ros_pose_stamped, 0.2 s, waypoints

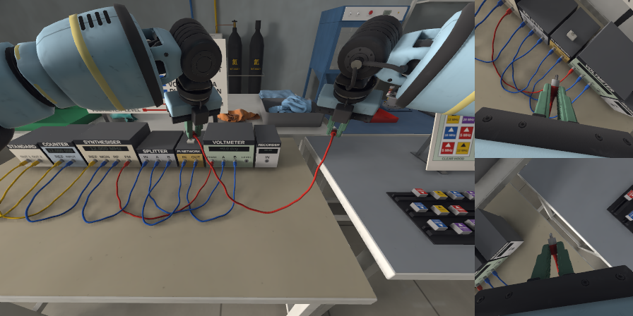R 629 -263 235, 36 -22 -91, -53 -85 0, 13. L 627 116 231, 35 23 -91, 52 -85 -1, 13. Base. Head 0 37. Camera 227 -1 443, 80 0 -60, 0 -100 0
right_pose: {position: {x: 0.6294, y: -0.2628, z: 0.2347}, orientation: {x: 0.938, y: -0.271, z: 0.208, w: 0.058}}
right_gripper: {position: 0.0128}
left_pose: {position: {x: 0.6271, y: 0.1161, z: 0.2313}, orientation: {x: -0.941, y: -0.262, z: -0.206, w: 0.064}}
left_gripper: {position: 0.0126}
base: {forward: 0.0000, left: 0.0000, turn_left: 0.000}
head: {pan: -0.002, tilt: 0.640}

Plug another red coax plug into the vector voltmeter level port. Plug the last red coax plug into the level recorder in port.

right_pose: {position: {x: 0.6403, y: -0.2639, z: 0.2387}, orientation: {x: 0.943, y: -0.255, z: 0.209, w: 0.054}}
right_gripper: {position: 0.0000}
left_pose: {position: {x: 0.6379, y: 0.1063, z: 0.2353}, orientation: {x: -0.944, y: -0.246, z: -0.211, w: 0.058}}
left_gripper: {position: 0.0000}
head: {pan: 0.000, tilt: 0.642}
